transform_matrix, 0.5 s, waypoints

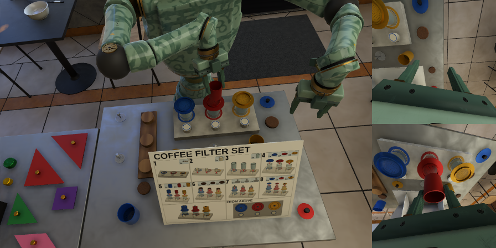R 354 -2 192, 37 7 -93, -19 98 0, 47. L 543 241 197, -1 0 -100, 47 88 -1, 72. Base. Camera 867 -176 838, -52 5 -85, 24 97 -9
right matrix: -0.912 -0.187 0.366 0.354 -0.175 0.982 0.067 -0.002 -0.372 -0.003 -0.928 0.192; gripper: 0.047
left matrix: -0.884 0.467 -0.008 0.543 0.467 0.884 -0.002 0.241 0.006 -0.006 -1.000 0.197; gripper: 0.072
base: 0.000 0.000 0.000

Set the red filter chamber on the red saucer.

right matrix: -0.913 -0.179 0.366 0.351 -0.165 0.984 0.070 -0.006 -0.373 0.003 -0.928 0.178; gripper: 0.041
left matrix: -0.884 0.467 -0.008 0.543 0.467 0.884 -0.002 0.240 0.006 -0.005 -1.000 0.197
